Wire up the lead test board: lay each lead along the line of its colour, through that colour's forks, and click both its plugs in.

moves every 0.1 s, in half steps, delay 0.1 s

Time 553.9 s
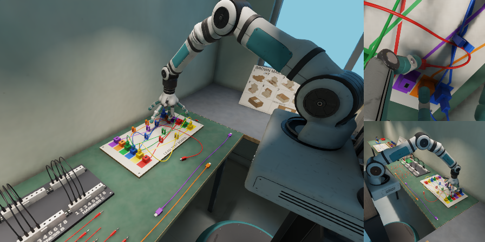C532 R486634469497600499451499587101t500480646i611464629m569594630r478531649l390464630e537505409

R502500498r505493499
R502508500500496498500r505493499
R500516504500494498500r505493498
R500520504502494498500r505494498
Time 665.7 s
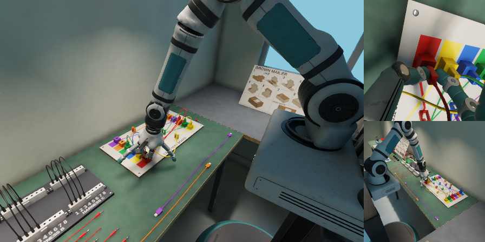C532 R470636392480598510475485596077t500499642i611464630m513515649r431595629l390464631e523483370

Rt500490500m503505500
Rt500490500m504506500
R502498500500500502500t500491502m502503500
Rt500494504m500501499
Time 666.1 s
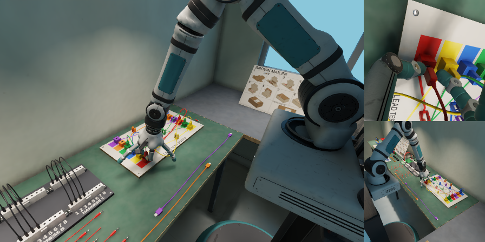C532 R470637392480598510475485596087t500488642i611464630m516519649r431595629l390464631e523483370

Rt500497504m499500499
Rm499500499
Rm499501499
hold
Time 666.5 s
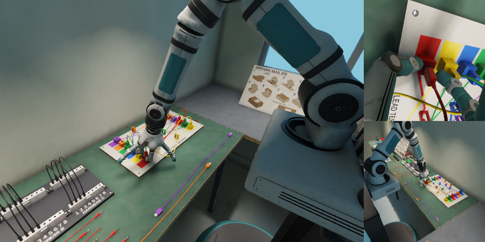C532 R469636392480597510475485596089t500483647i611464630m515519647r431595629l390464631e523483370

hold
R502492500
R502486502498502498500
R500482504497504494500
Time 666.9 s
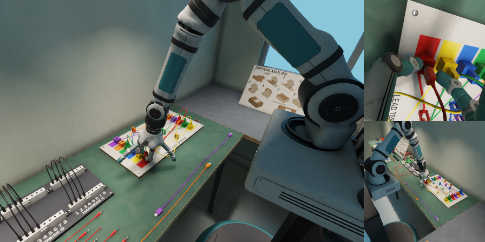C532 R469636392480597510475485596089t500484647i611464630m514519647r431595629l390464631e524483370

R497478506493504487500
R495478508490504483500
R493482509490504481500
R493486509490506481500
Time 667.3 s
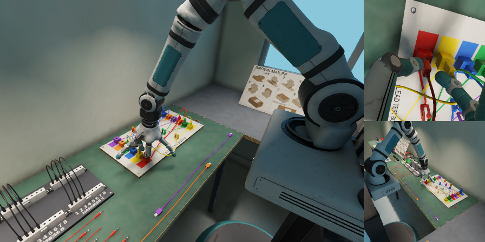C532 R469632393490599505477493597089t500484647i611464630m514519646r431595629l390464631e525482370

R495488510492506485500
R499492508495502491500
hold
R502498500
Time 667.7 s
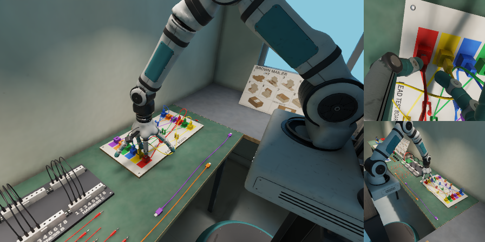C532 R468630394500600500479500598089t500484647i611464630m514518646r431595629l390464631e523484372

hold
Rl505502505
Rl515505511
Rl520507513
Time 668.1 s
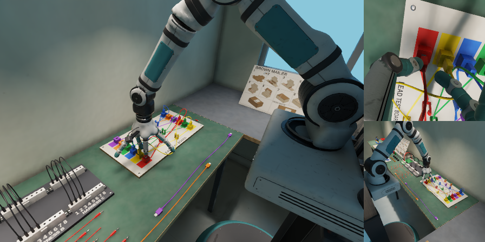C532 R468630394500600500479500598089t500484647i611464630m514518646r431595629l392465632e523484372

Rl521507512
Rl522507509
Rl522507508
Rl522507506
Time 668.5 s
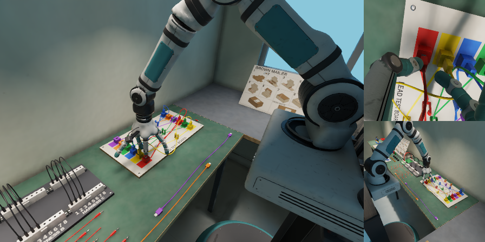C532 R468630394500600500479500598089t500484647i611464630m514518646r431595629l418473647e523484372

Rl523507504
Rl523507502
Rl523507500
Rl522507498
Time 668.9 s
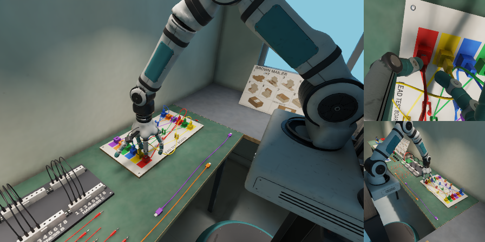C532 R468630394500600500479500598089t500484647i611464630m514518646r431595629l445482652e523484372

Rl521507497
Rl518506497
Rl507503496
Rl513505497
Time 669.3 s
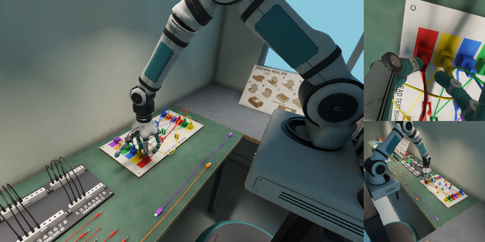C532 R468630394500600500479500598089t500483647i611464630m514518646r431595629l469490649e523484372

hold
hold
hold
hold
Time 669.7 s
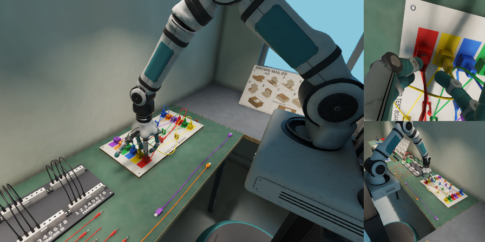C532 R468630394500600500479500598089t500483647i611464630m514518646r431595629l479494647e523484372

Rl501500500
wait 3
Rt500507500m494492500l509503500
hold
Rt500505500m494492500l509503499
Rm494492499l507502499
